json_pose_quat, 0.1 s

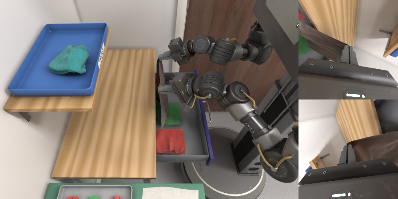R 450 -197 958, 79 -29 -54, -51 18 -84, 2. L 450 4 959, 76 -37 -54, 49 -23 84, 2. Base. Camera 477 516 1557, 3 -61 -79, -100 -2 -2
{"right": {"position": [0.450, -0.197, 0.958], "rotation": [0.274, -0.504, 0.719, -0.392], "gripper": 0.002}, "left": {"position": [0.450, 0.004, 0.959], "rotation": [0.407, 0.742, 0.468, 0.255], "gripper": 0.002}, "base": [0.000, 0.000, 0.000]}

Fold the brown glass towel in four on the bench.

{"right": {"position": [0.484, -0.198, 0.954], "rotation": [0.272, -0.501, 0.724, -0.388], "gripper": 0.004}, "left": {"position": [0.484, 0.007, 0.956], "rotation": [0.407, 0.745, 0.465, 0.251], "gripper": 0.000}}
